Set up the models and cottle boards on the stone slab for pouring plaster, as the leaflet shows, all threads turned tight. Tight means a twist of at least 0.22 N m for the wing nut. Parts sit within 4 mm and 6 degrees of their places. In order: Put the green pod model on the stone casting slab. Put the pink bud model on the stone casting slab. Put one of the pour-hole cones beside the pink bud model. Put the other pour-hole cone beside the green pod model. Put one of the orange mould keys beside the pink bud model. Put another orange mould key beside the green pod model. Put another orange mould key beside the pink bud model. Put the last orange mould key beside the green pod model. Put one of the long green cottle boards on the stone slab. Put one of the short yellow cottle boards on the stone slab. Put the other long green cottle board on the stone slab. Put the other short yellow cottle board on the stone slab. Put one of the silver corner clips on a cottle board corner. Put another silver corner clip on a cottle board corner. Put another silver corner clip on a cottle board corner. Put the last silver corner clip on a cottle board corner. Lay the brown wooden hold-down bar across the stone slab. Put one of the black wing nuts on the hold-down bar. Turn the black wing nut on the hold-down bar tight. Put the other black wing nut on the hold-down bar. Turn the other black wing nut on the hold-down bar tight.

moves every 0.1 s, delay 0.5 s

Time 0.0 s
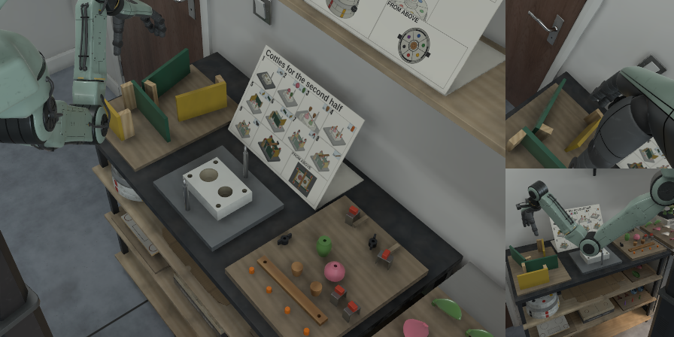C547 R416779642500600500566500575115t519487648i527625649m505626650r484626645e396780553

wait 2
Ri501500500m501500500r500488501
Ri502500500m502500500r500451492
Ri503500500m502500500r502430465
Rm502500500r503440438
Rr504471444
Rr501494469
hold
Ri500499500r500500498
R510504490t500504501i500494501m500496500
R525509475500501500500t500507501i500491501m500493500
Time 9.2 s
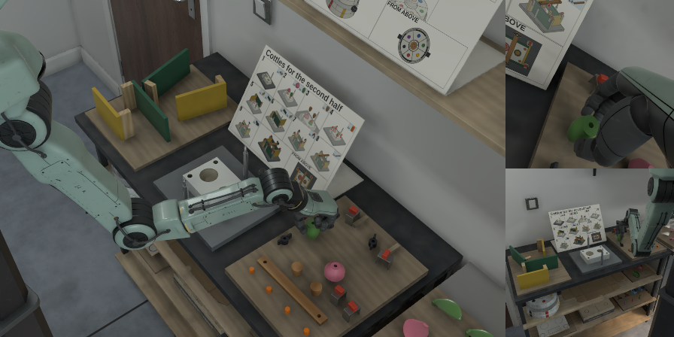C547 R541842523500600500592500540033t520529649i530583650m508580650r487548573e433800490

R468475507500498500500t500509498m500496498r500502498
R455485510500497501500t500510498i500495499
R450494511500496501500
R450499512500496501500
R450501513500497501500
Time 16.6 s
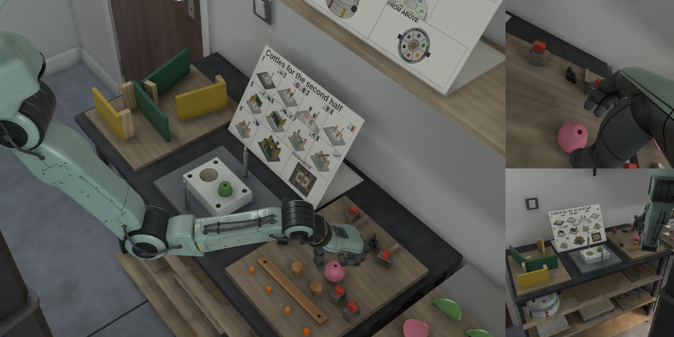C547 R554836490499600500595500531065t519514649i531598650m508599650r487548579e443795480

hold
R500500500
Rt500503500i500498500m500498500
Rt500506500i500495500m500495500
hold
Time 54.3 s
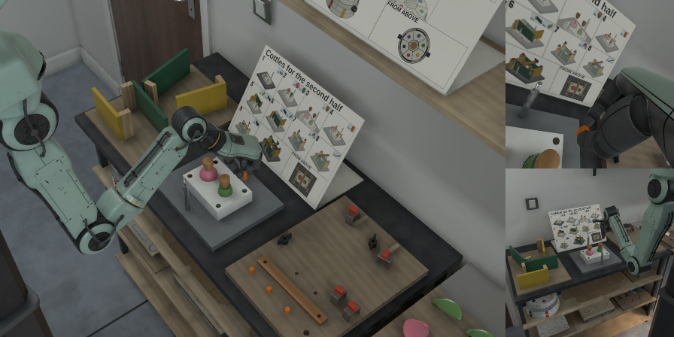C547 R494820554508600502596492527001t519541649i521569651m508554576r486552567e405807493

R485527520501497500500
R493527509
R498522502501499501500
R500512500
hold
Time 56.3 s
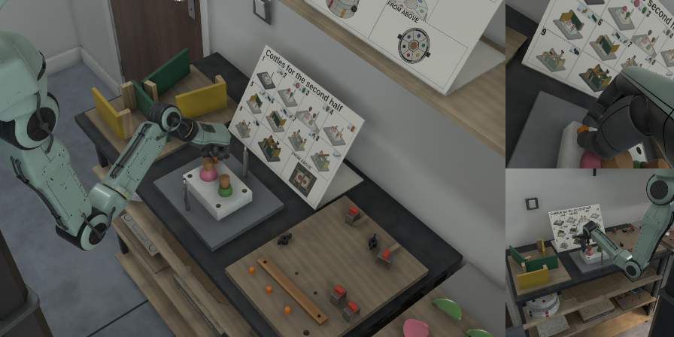C547 R474838582506600503592493539001t519541649i521569651m508554576r486552567e400807495

Rt500499500i500501500
Rt500499500i500501500
Rt500495500i499506500m500500501r500500501
Ri499507499m500501504r500498505
Rm500499508r500499506
Rt501500500i500502500m500499505r500499506
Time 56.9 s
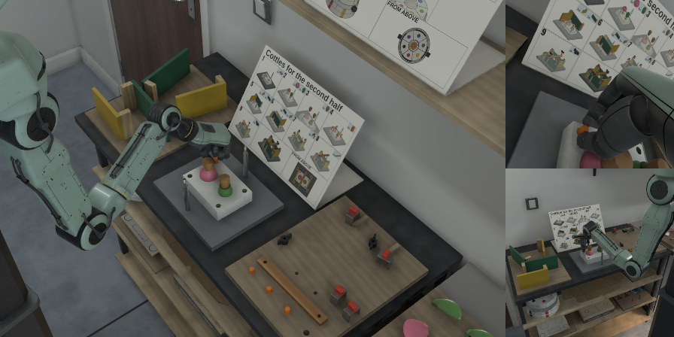C547 R474838582506600503592493539004t519539649i521570651m508554576r486552567e400807495

Rm500498507r501499506
Ri500499500m500498505r501499505
R500493500r501498505
R500482500m500500503
R501470496500502500500
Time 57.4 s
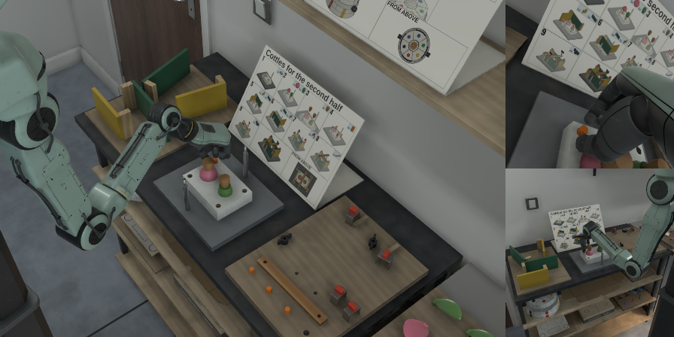C547 R474838582506600503592493539012t519535649i521577650m508554580r486551571e400807495

R504461490500504500500m500501502
R509461480499505500500
R514467467499506500500
R518477456499507500500
R520486451499508500500
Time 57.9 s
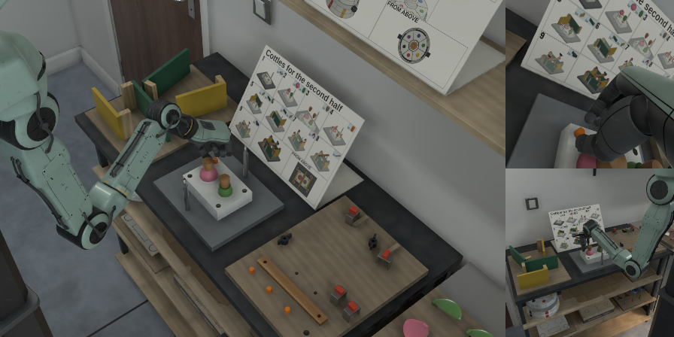C547 R474835582506600503592493539009t520535649i521577650m508551588r487549579e401807496

R521493450500508500500
R521497450500507500500
R521499450499508500500
R521499450499508500500
R520500449499508500500
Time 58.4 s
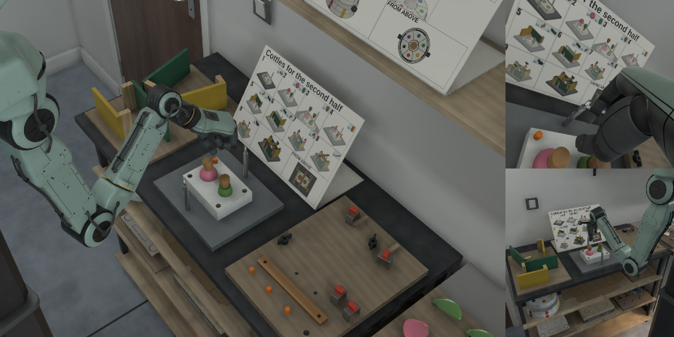C547 R480816568507600503595493529010t520535649i521577650m508552589r487548580e403807496

R521500449499508500500
R521500450499508500500
R521500450499509499500
R521500450499509499500
R520500450499508500500
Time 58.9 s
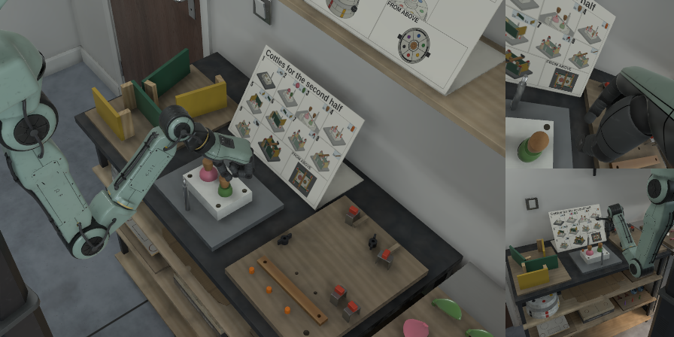C547 R493814538507600502599493514010t520535649i521577650m508552589r487548580e401808488

R521500450499508500500
R521501449498508499500
R521503450499508499500
R521505450499508500500
R520510452499508500500
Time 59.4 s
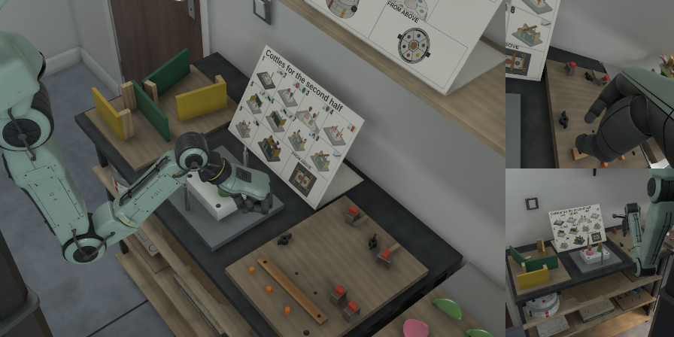C547 R503814512507600501600493499010t520535649i521577650m508552589r487548580e402808486

R520516453499507499500
R517525460499507499500
R512537470499507499500
R507541482499505499500
R503539494499504499500
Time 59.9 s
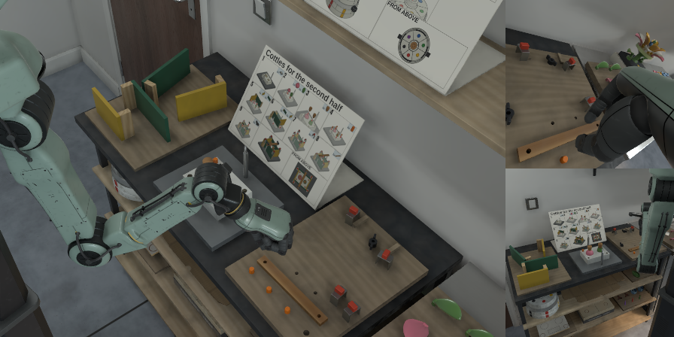C547 R516816481506600500598494483010t520535649i521577650m508552589r487548580e410807482

R501528500
R500512501499501499500
R499503501
hold
hold
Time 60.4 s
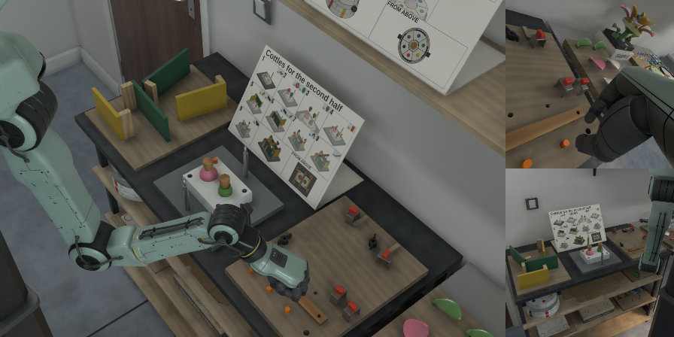C547 R523831465506600499596494473010t520536649i521577650m508552590r487548580e410807480

R500509500
R500518500
R500519501
R500515501
R499512500
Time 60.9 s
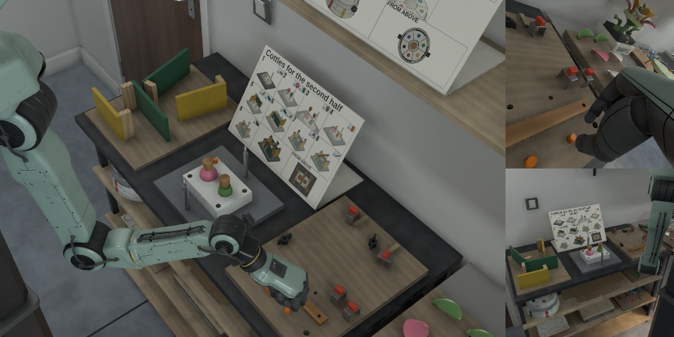C547 R523838465507600498595493471010t520536649i521577650m508552590r487548580e407807480

R499509500
R500505500
hold
hold
Rt500504500i500497500
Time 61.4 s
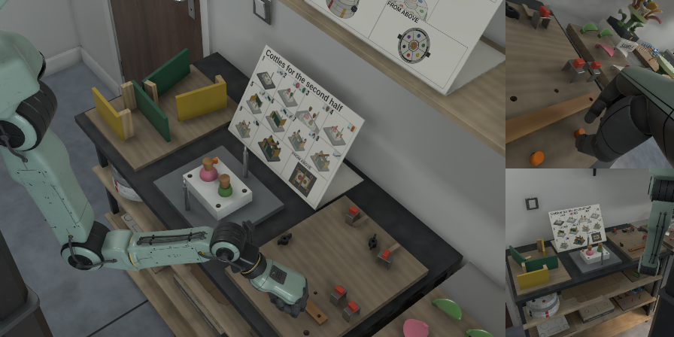C547 R523846465507600498595493471010t520536649i521577650m508552590r487548580e405808481

Rt500505500i500495500
Rt500505500
Rt500505500i501495500
Rt500505500i501495500
Rt500502500i501497500
Rt500504499i500496499m500500499r500500499
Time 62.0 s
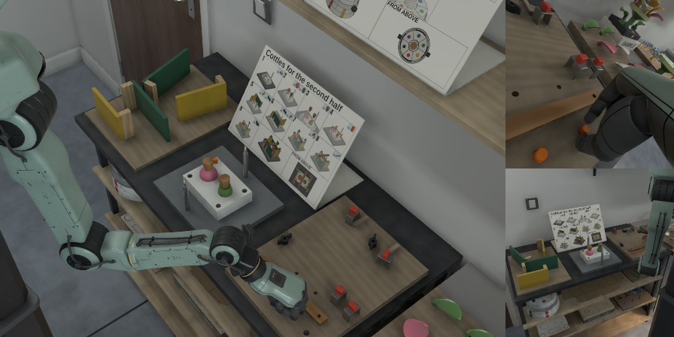C547 R523848465507600498595493471008t520537649i521576650m508552590r487548580e405808481

Rt501507497i501493497m500500496r500500497
Rt501508497r500500496
Rt500509497i501491497m500500496
Rm500500496r500500496
Rm500500496
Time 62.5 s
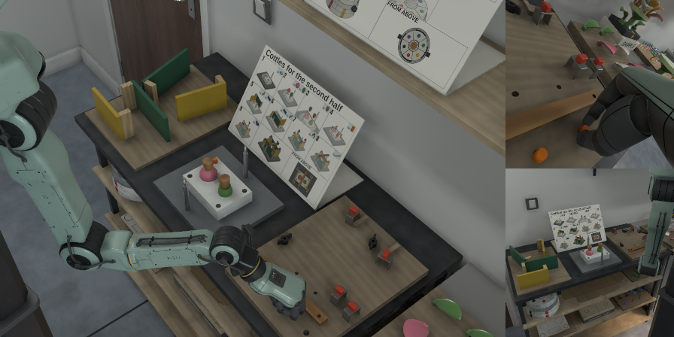C547 R523848465507600498595493471001t520541649i522571651m508552590r487548580e405808481

Rt501509498m500500496r500500497
R500497500m500500496r500501497
R500491500
R499481501500499500500m500500497r500501497
R498471503500496500500m500501497r499501497
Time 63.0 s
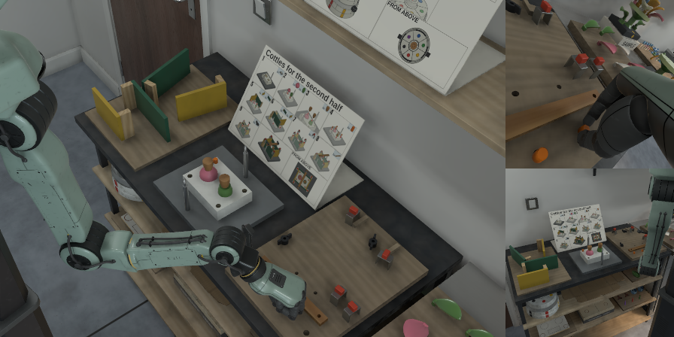C547 R523848465507600498595493471000t519542648i521570650m508553584r487548574e405808481

R493468511500491501500
R484472524500487501500
R476480534500485500500m500501499r500502499
R472490540500484500500
R472496542500483501500
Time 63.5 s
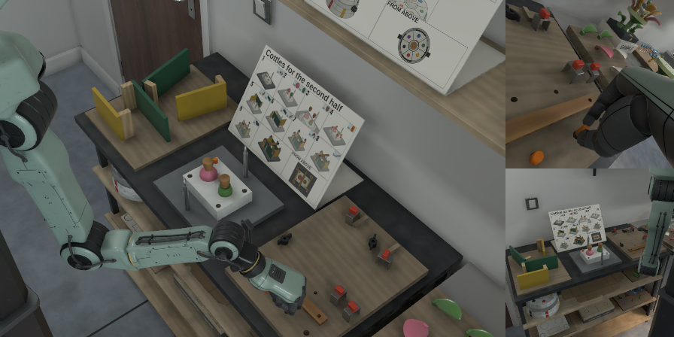C547 R523842465507600498596492472000t519542649i521570650m508553578r487550570e405808481

R474500541501482501500
R476501540501482500500
R478501540501482500500
R481500542501482501500
R484500543501482501500
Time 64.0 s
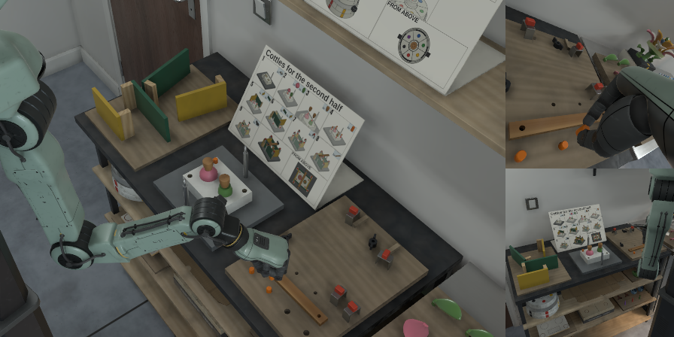C547 R511831482508600499600492498001t519542649i521570650m508555576r486552567e399808482

R487501544501482501500
R490501546501482501500
R494501547501483500500
R497501548501483500500
R499500550501482501500
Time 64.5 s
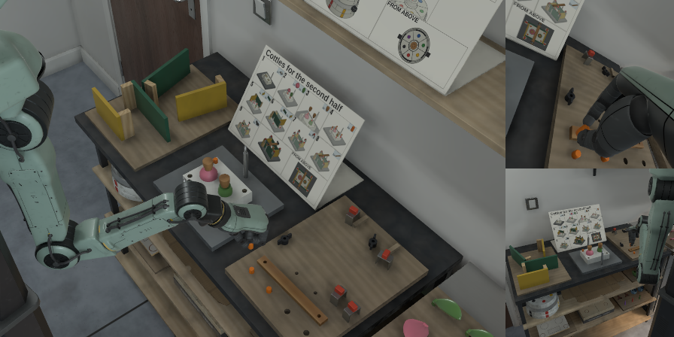C547 R498831507507600502593492535001t519542649i521570650m508555576r486552567e389809482

R501500551501483501500
R502501549501484500500
R501501545502486500500
R501503535502490500500
R501508522501494500500
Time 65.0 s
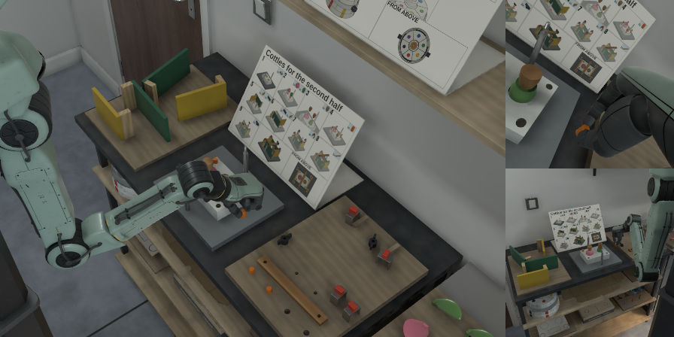C547 R495831530506600503579493561001t519542649i521570650m508555576r486552567e393809483

R500509512
hold
hold
hold
R501504499
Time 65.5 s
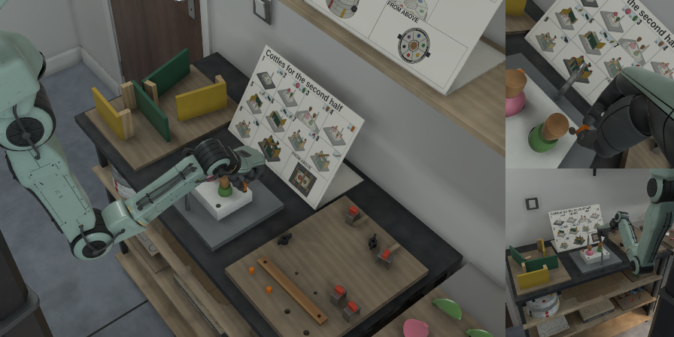C547 R495832553505600505561493579001t519542649i521570650m508555576r486552567e405808488

R501507498
R500508498
R500507499
R500506500
R500505500
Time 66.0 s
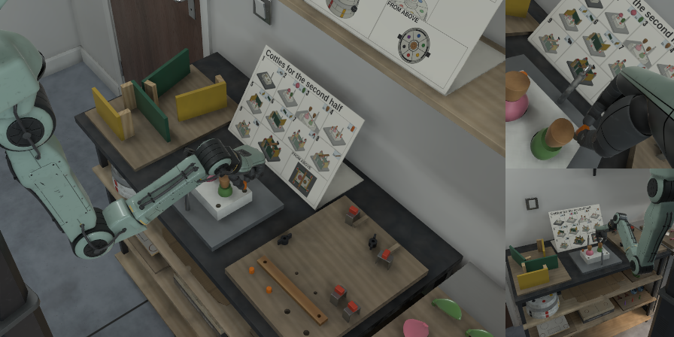C547 R495834555505600506560493580001t519542649i521570650m508555576r486552567e406807489

hold
R500501500
hold
hold
Rt502506498i501494498
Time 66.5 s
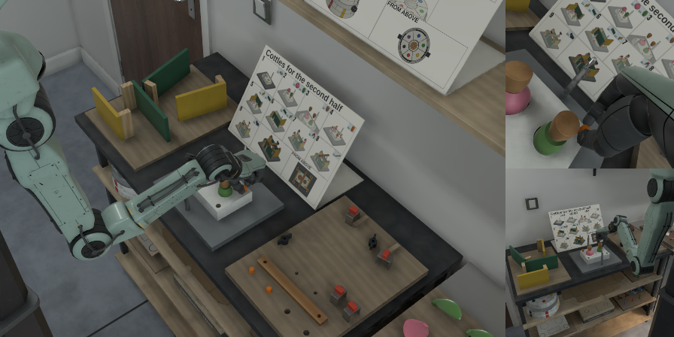C547 R495838555504600506560493580001t520542649i521570650m508555576r486552567e404808488

Rt500502500i500498500
Rt500499500i500501500
hold
Rt500499500
Rt500499500i500501500
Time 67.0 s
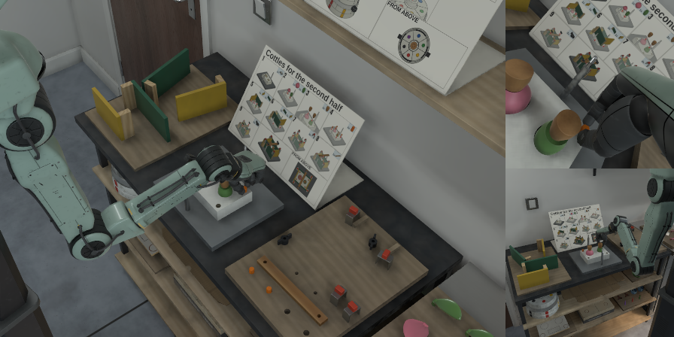C547 R495839555505600506560493580001t520542649i521570650m508555576r486552567e404808488

Rt500497500i500503500
Rt500495500i499506500m500498503r500498503
Ri499504500m500499504r500497507
Rm500499509r500497508
Rm500500506r500498507
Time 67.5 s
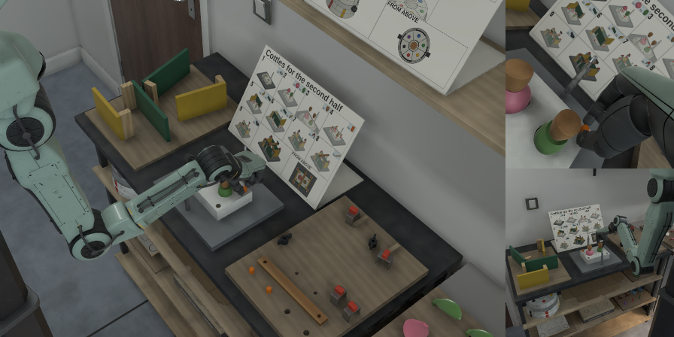C547 R495839555505600506560493580004t520540649i521572650m508555576r486552567e404808488

Rr500500505
R500498499m500500503r500500504
R501492495500502500500
R503486488500505500500
R505490476499510499500m499500503
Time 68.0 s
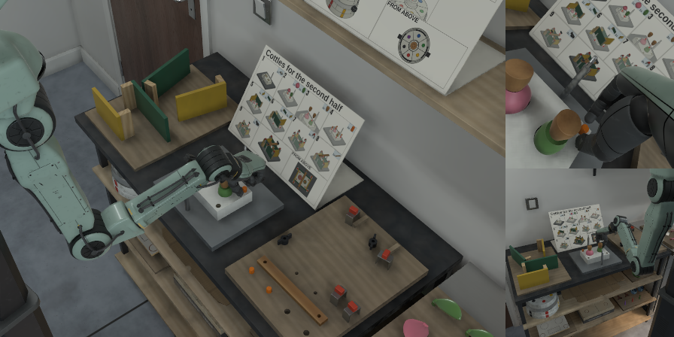C547 R495839555505600506560493580010t520535649i521577650m508553583r486549575e404808488

R506497466498514499500
R506501464498516499500
R507501466498517498500m500500501
R507501467498518498500
R507501468497518499500
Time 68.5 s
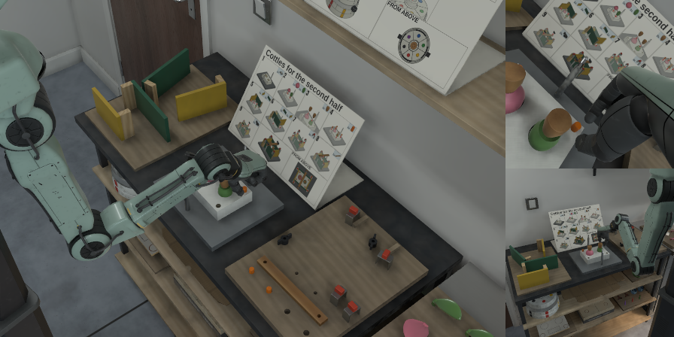C547 R497834551505600506565492576010t520535649i521577650m508553587r486548580e404808488

R507502469497518499500
R507501470497518499500
R506501470497517499500
R506501470497517499500
R507501470496518499500
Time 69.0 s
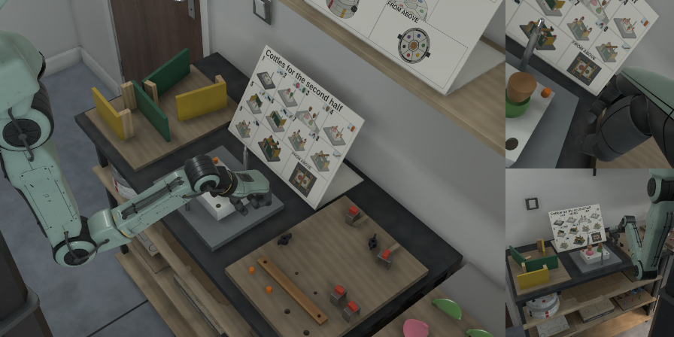C547 R500835531509600501585492552010t520535649i521577650m508552589r486548580e397808484

R507501470496518500500
R507501470497517500500
R508500469497517500500
R508501468497518500500
R508501467497518500500
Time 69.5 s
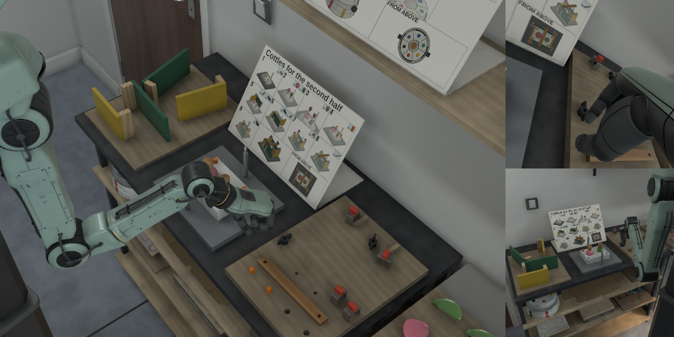C547 R505835512509599492598493518010t520535649i521577650m508552589r486548580e393809483

R508501465496517501500
R508501465496517501500
R507506469497514500500
R507509475498510500500
R504506486499506500500
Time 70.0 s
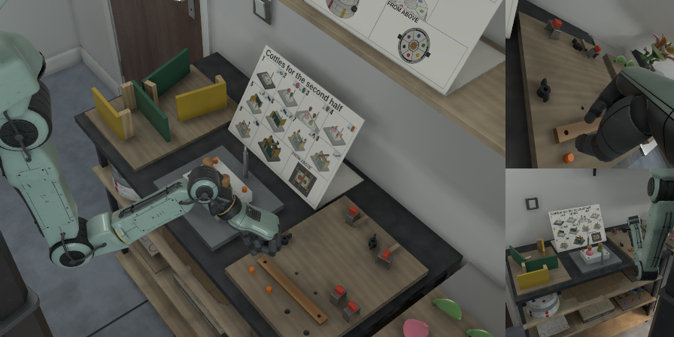C547 R508836496505599487599493487010t520535649i521577650m508552589r486548580e396809483

R501502496499502500500
hold
hold
R500509500
R500517500
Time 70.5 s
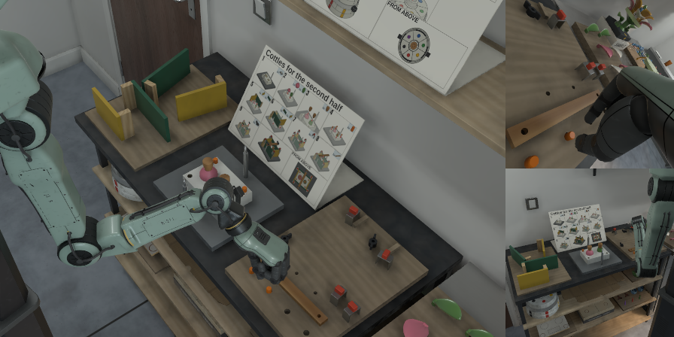C547 R512838480500598482593493463010t520535649i521577650m508552589r486548580e401808484

R499518500
R499515500
R499513500
R500509500
R500505500
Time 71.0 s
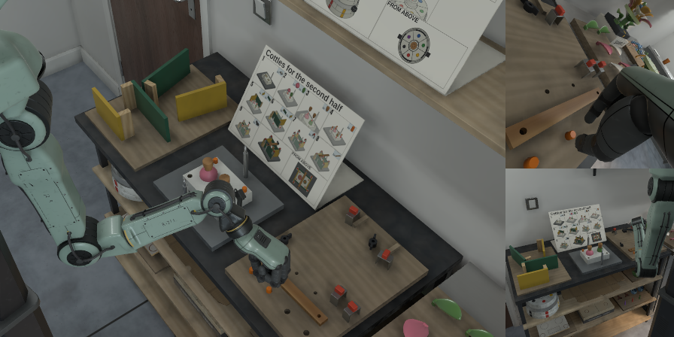C547 R512841480500598481592493463010t520535649i521577650m508552589r486548580e401808484

hold
Rt500503500i500497500
Rt500506500i501494500
Ri501494500
Rt500506500i501494500
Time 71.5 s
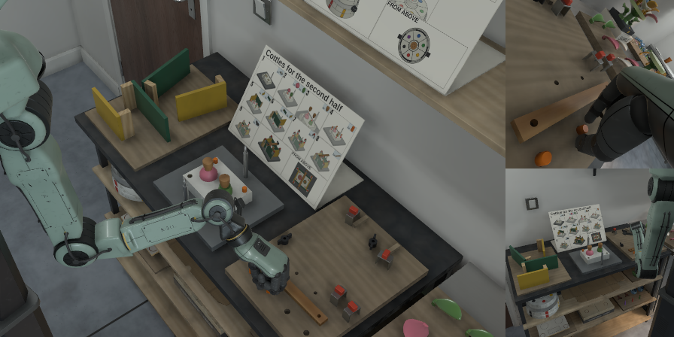C547 R512848480500598481592493463010t520535649i521577650m508552589r486548580e399808483

Rt500506500i500494500
Rt500502499i500498499
Rt501505498i501495498m500500499r500500499
Rt501508497i501491497m500500496r500500496
Ri501492497
Rt501508498m500500496r500500496
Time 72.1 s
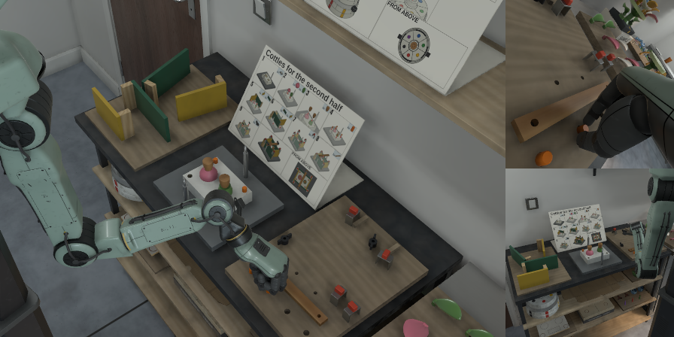C547 R512848480500598481592493463003t519540649i521571651m508553589r486548580e399808483

Rm500500496r500500497
Rm500500496r500500497
Rm500500496r500501497
R500499500m500500496r500501497
R500494500
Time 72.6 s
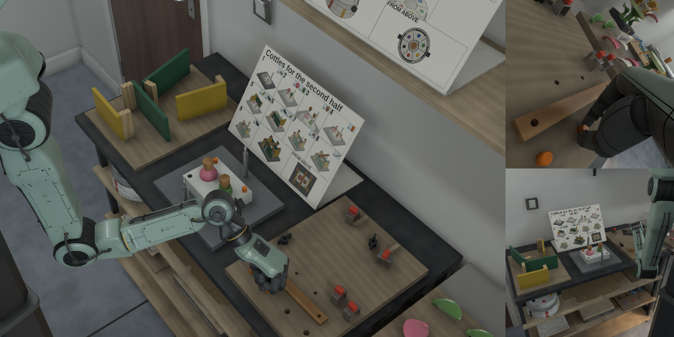C547 R512848480500598481592493463001t519541649i521570650m508553586r486549576e399808483

R500486500500499500500i501493498m500500497r500501497
R500475501500496500500m500500497r500501497
R498466502500492500500
R494463510500487500500m500501498r500501498
R488465519500483500500
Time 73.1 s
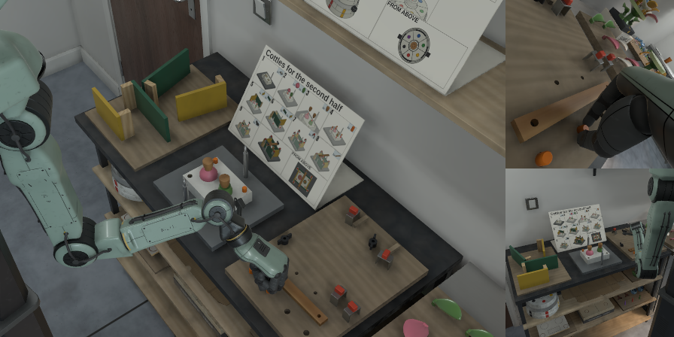C547 R512848480500598481592493463001t519541649i522569650m508553580r486549572e399808483

R483474526500482501500
R480483530500482501500
R479490532500482501500
R479494533501482501500
R480497532501482500500
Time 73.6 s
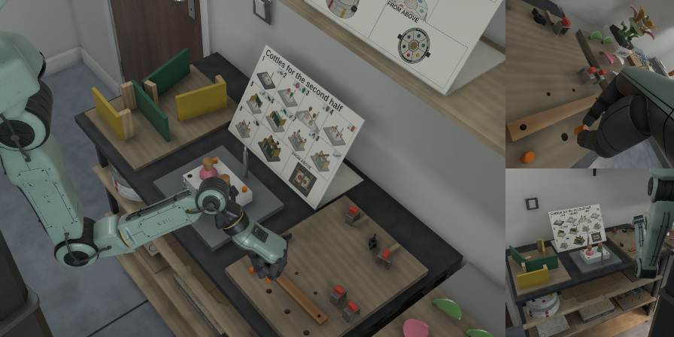C547 R511833482503598481596492474001t519541649i521570650m508553576r486551568e399808483

R480499531501482500500
R480500531501482501500
R480501531501481501500
R481501531501481501500
R481501530501482501500
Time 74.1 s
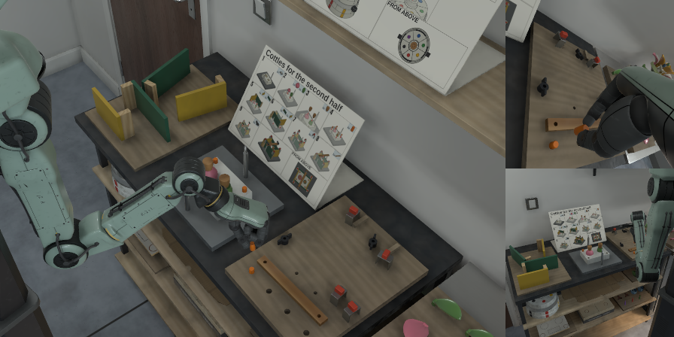C547 R500824498509598483599493509001t519541649i521570650m508554576r486551567e392809482

R481501529501482501500
R481501530501482500500
R481501530500482500500
R481502530500482501500
R481501530501482501500
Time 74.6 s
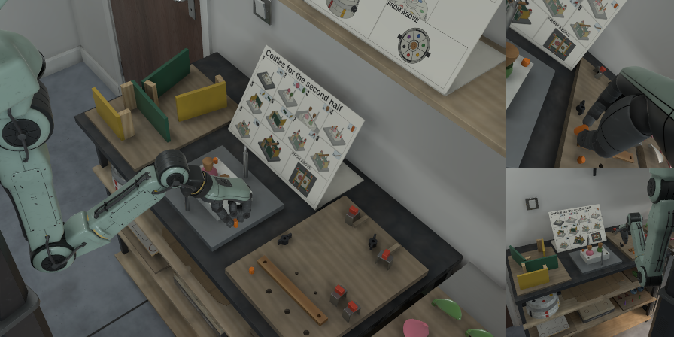C547 R489823515514598487590493543001t519541649i521570650m508554576r486551567e385808480

R481501531501482501500
R480501531501481501500
R479501532501481501500
R479501533501482501500
R479501533501482501500
